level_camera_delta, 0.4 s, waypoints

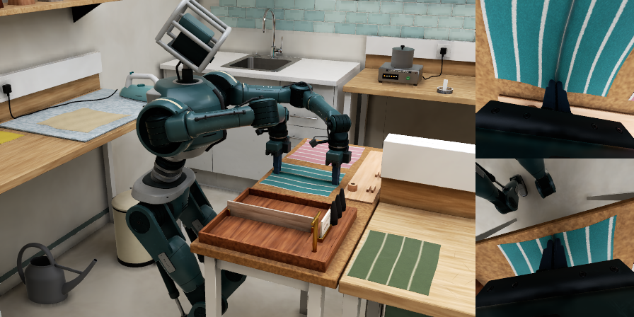R 142 749 1802, 0 100 -1, 47 1 88, 2. L 338 749 1703, 0 100 0, 47 0 88, 2. Base. Camera 1642, 0 36 93, 100 0 0

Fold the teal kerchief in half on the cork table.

R499487501500500500498 L500487501500500500498 B500500500
